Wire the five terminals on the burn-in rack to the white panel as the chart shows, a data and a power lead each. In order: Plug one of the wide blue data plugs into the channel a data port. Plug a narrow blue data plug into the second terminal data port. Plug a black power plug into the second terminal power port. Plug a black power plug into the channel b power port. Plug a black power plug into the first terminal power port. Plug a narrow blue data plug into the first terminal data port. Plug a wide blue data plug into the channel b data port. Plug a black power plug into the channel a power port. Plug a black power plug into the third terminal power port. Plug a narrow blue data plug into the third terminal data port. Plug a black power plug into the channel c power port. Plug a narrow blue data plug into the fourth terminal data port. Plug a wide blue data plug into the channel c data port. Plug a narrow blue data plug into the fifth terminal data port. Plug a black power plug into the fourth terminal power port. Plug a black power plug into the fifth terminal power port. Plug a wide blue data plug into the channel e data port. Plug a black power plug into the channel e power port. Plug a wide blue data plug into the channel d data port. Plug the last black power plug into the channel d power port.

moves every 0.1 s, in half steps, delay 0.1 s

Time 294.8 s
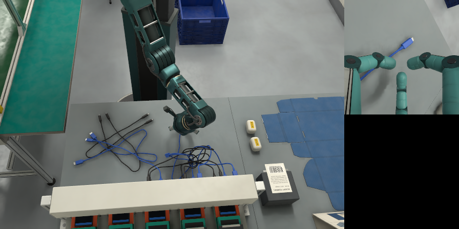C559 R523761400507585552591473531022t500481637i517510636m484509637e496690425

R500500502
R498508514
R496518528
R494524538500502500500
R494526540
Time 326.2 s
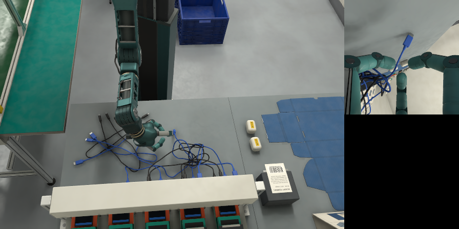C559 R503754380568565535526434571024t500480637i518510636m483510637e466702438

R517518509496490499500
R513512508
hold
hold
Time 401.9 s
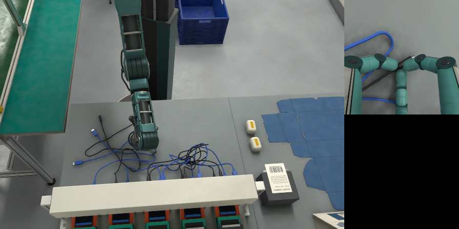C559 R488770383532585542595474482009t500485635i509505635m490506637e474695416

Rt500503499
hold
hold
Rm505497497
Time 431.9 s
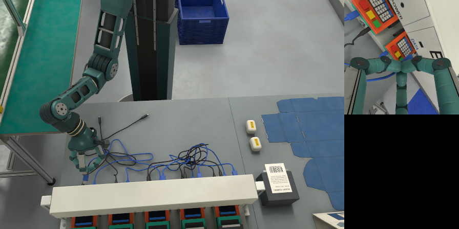C559 R437728329506578438417469454001t500492637i506503636m489506636e445693417

R500500500
hold
R500500500498498500500
R501498496494494499500
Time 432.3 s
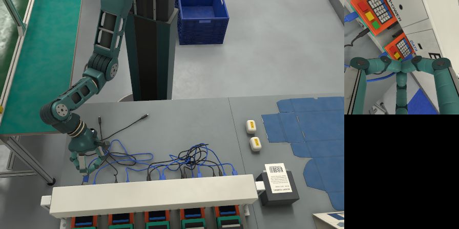C559 R437728329506577437417469454002t500492637i506503636m489506636e445693417

R503498494488488500500
R503498492486484500500
R503498492486484498500
R501496490486484498500
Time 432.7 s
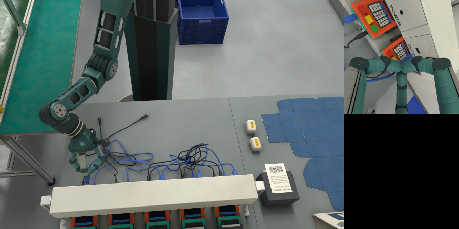C559 R438728328513571431422465449002t500492637i506503636m489506636e444693417

R501496492486486498500
R499500494492490501500
R499504496
R499504496500500500500
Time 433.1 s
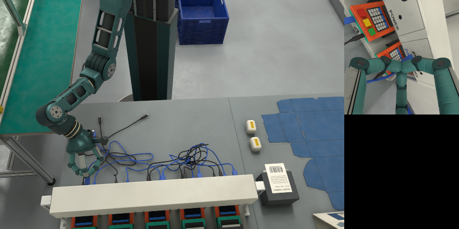C559 R438728326519567428426461445001t500492637i506503636m489506636e443692417

R499504496
R497502495
R497502493
R499502492
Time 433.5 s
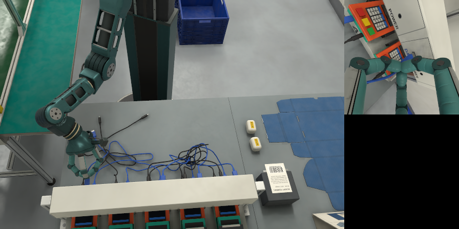C559 R438728325518567428425462445002t500492637i506503636m489506636e442692416

R501502492t500507495i492495494m508495494
R503502490t500508494i491495493m509495493
R504502488t500509494i490494492m510494492
hold
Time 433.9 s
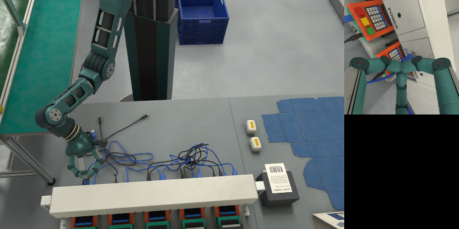C559 R438729325518567428425462445001t500492637i506503636m489506636e442691416

hold
R501500490
hold
hold
R504500488497500504500
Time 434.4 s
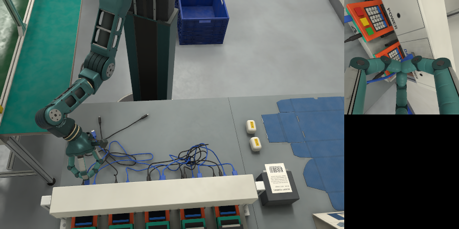C559 R438729325518567428425462445002t500492637i506503636m489506636e442691415

R504500484499500508500
R505500481498500512500
R506498477498500514500
R508500475
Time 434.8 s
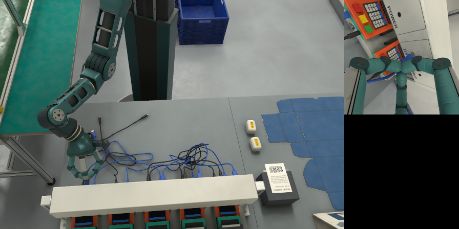C559 R438729324513568428428456446002t500492637i506503636m489506636e444692415

R505502479
R503500482499500492500
R501500482499500482500
R499500482500500476500
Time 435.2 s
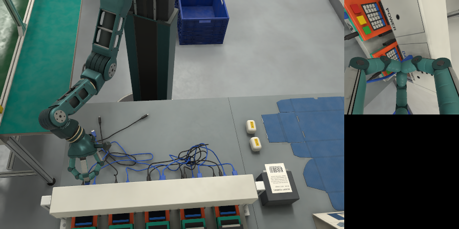C559 R439729323517567428426460446002t500491637i506503636m489506636e443690414

R499502482501498478500
R501502482499498494500
R502502484499500510500m510494493
R501502490498502512500
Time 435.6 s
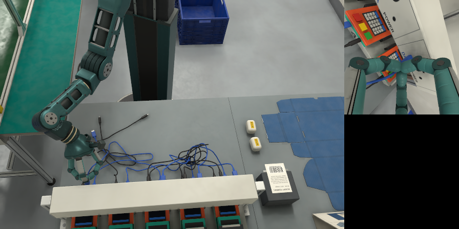C559 R438729323521566428424465445002t500491637i506503636m489506636e441689413

R501502496499500508500
R498502502
R497502506
hold
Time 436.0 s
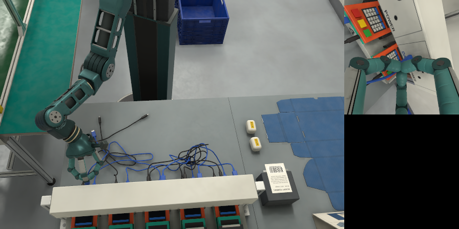C559 R438729323519566428426462445002t500491637i506503636m489506637e442691415

R499502506
hold
hold
R500500502
R500498502t500504495i495497495m506497494
